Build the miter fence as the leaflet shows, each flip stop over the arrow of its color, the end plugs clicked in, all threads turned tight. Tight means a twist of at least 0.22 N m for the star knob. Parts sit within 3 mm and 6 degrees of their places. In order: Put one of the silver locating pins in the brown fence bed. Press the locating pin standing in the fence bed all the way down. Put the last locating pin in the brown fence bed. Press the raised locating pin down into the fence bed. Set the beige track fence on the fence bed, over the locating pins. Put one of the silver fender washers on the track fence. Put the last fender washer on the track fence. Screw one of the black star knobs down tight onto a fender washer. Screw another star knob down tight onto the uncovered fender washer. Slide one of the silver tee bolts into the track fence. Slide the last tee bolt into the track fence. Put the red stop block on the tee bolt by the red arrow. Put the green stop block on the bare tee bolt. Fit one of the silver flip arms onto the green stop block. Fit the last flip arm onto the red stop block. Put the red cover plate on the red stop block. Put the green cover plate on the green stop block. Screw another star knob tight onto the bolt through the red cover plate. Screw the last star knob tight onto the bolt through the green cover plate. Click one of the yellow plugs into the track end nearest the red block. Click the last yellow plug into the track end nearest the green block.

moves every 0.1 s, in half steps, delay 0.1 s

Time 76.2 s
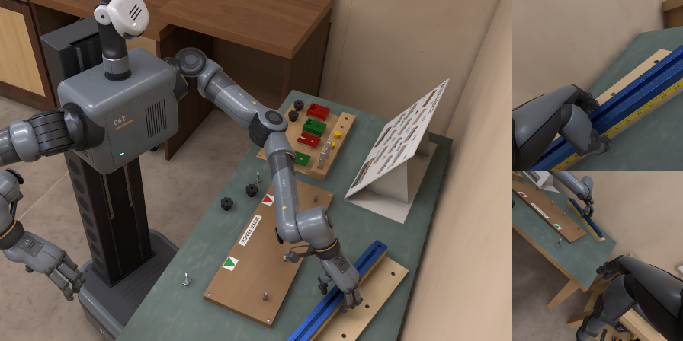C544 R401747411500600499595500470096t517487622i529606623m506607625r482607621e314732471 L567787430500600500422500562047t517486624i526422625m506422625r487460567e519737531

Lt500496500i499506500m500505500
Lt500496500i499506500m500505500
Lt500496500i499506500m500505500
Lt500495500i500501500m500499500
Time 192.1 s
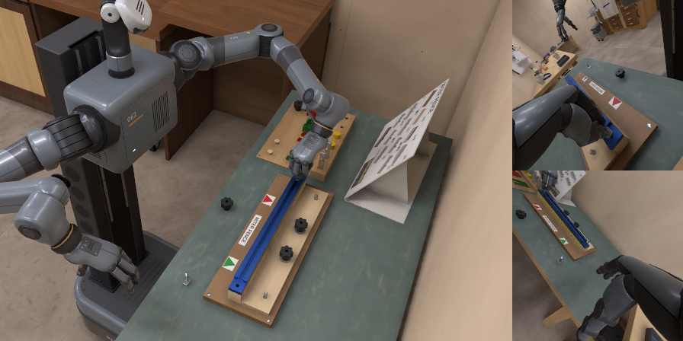C544 R430747413500600499600500491096t517487622i529606623m506607625r482607621e333733453 L546771526501600500561500579002t518469624i524450624m506451623r487459558e519718616

R497502494 L469502434t499481496r500499500
R495504493 L465502437
L477498461
R500498504 L489498483
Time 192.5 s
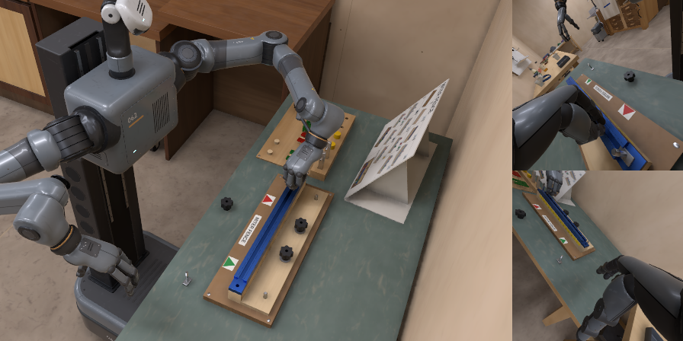C544 R429748412500600499600500491096t517487622i529606623m506607625r482607621e332733453 L541772513500600500562500579000t516461623i524449624m506451623r486457557e523721610

R506496505
R508498502 L503502504
Lt501498499i500501500m500499500r500501501
Li500501500r500501502
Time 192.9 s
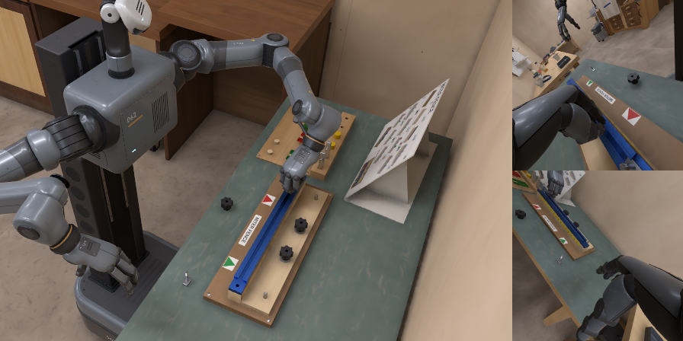C544 R429747413500600499600500491096t517487622i529606623m506607625r482607621e333733453 L540772511500600500562500579000t517461623i524449624m506450623r486457557e523721608

R497500501 L498498499t501498500i500501500r500501503
R497500501
L500500500
R500500500 Lm500501500r500500501
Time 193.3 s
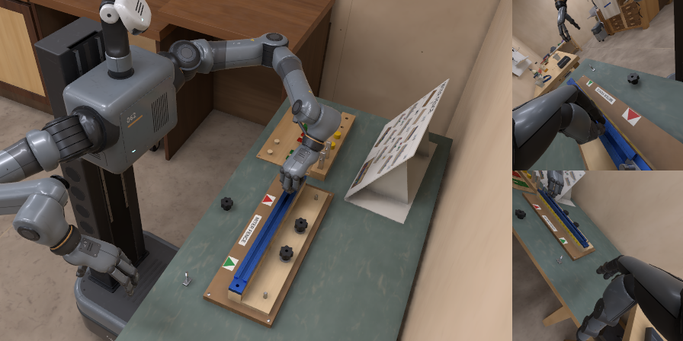C544 R429747412500600499600500491096t517487622i529606623m506607625r482607621e333733453 L540772511500600499561500579000t517461623i524449624m506449623r487459560e523721608

hold
L500486500t500500499i500499500m500499501r500500501
R500500500 L501468503t500506500i501492501m500492501r500501503
L508462515500496500500t500511500i501486500m500486501r500501505
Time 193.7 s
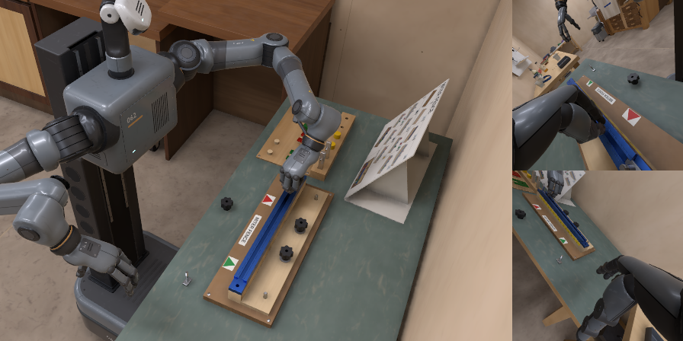C544 R429747412500600499600500491096t517487622i529606623m506607625r482607621e333733453 L540771511500600500561500579000t517461623i524449624m506449624r487459561e523721608

L517466533500494500500t500511500i501487500m500486500r500501505
L523478548500492500500t500508500i501491500
L527492557500490500500
L526498554500490500500
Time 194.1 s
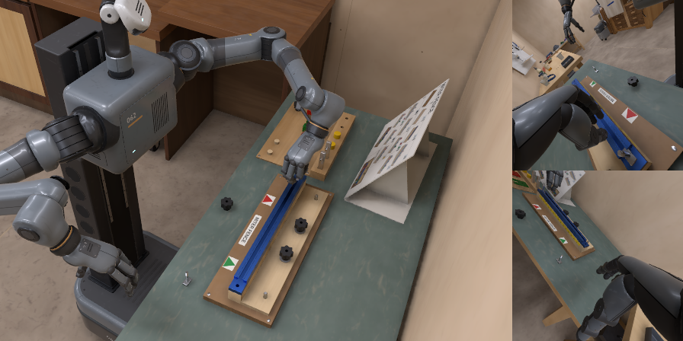C544 R429747412500600499600500491096t517487622i529606623m506607625r482607621e333733453 L543764517500600499558500581020t517472623i525435625m506435624r487460566e521717613

L523500543500492500500
L514500525500494500500
L506500510
hold
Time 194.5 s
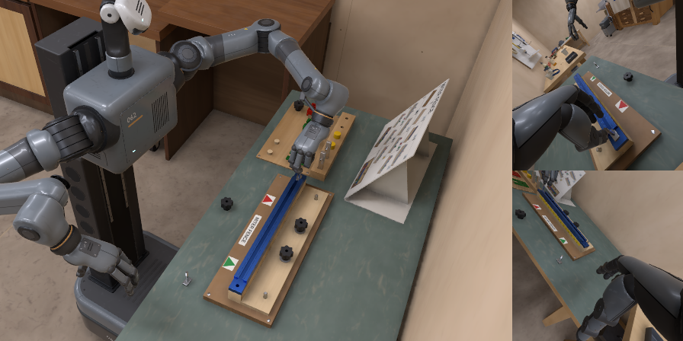C544 R429747412500600499600500491096t517487622i529606623m506607625r482607621e333733453 L547763527501600499553501585023t517473623i525433625m506434624r487460566e517715620

hold
hold
L497518501
L497534501e500502500
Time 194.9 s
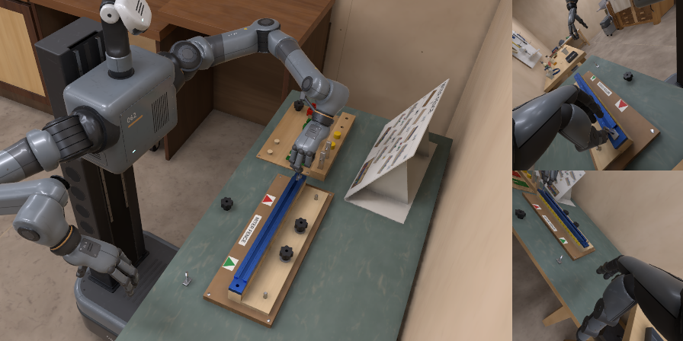C544 R429747412500600499600500491096t517487622i529606623m506607625r482607621e333733453 L547764527501600499553500585023t517473623i525433625m506434624r487460566e517715620

L497540501502500501500
L496536498
L494528495
L494514490
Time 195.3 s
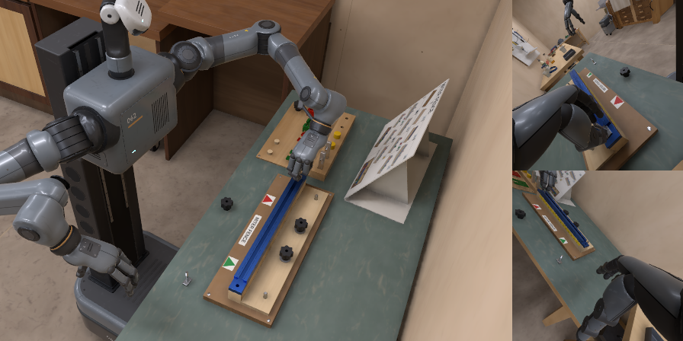C544 R429747412500600499600500491096t517487622i529606623m506607625r482607621e333734453 L547772527500600500553500585023t517473623i525433625m506434624r487460566e517717620

L495504488
L495500488
L495498488
L495498488
